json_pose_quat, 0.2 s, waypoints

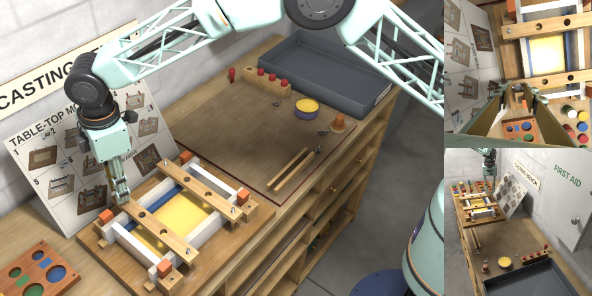R 763 599 142, 0 0 -100, -95 31 0, 37. Camera 85 977 996, 47 -54 -70, -76 -65 0
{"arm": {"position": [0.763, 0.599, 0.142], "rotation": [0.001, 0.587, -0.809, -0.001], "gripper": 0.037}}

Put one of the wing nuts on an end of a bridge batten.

{"arm": {"position": [0.763, 0.599, 0.140], "rotation": [0.000, 0.587, -0.809, 0.001], "gripper": 0.032}}
